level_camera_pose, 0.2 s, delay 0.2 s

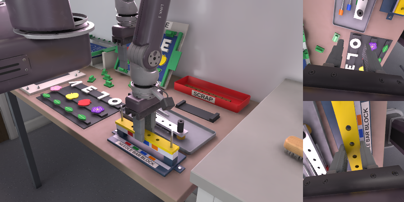R -16 404 556, -1 100 -1, -66 -1 -75, 31. L -70 279 776, 1 100 0, -66 1 -75, 44. Base. Camera 1239, 0 48 88, 100 -1 0
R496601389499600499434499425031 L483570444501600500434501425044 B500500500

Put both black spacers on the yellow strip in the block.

R496600389499600500434499425043
